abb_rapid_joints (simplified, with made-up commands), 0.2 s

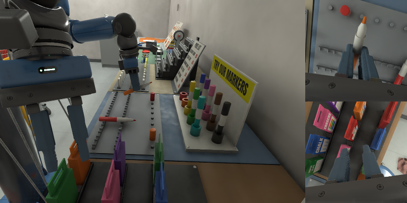R joints 19 -17 130 -16 -92 -143, 350 -377 174, 22 -38 -90, -86 -51 0, 27. L joints -27 -6 107 -8 -93 -150, 401 83 81, 17 6 -98, 7 -100 -5, 15. Torso joints 802. Base. Camera 453 -543 346, 2 88 -47, 100 0 5
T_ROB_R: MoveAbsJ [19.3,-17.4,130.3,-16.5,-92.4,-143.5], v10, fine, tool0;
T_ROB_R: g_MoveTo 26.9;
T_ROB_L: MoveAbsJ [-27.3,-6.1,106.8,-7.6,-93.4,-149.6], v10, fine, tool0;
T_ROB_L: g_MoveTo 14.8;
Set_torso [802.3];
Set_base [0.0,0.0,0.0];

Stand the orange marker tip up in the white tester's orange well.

T_ROB_R: MoveAbsJ [19.4,-17.5,130.3,-16.4,-92.3,-143.5], v10, fine, tool0;
T_ROB_L: MoveAbsJ [-29.4,-6.9,109.1,-13.6,-87.9,-146.1], v200, fine, tool0;
T_ROB_L: g_MoveTo 0.0;
